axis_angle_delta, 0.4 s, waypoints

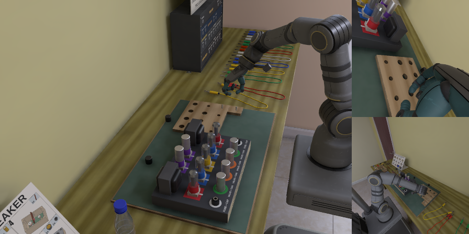R 420 -133 116, -1 1 -100, 82 57 0, 8, tips 15 24 90, 15 54 91, 5 36 62. Base. Camera 194 988 781, 32 -77 -55, -94 -35 -5

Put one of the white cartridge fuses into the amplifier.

position: -0.3 -4.5 -6.8; rotation: -0.72 -0.69 0.05 0.4; gripper: 0.7; thumb: 0.0 0.1 0.0; index: 0.0 0.0 0.0; middle: 0.0 0.0 0.0
base: 0.0 0.0 0.0
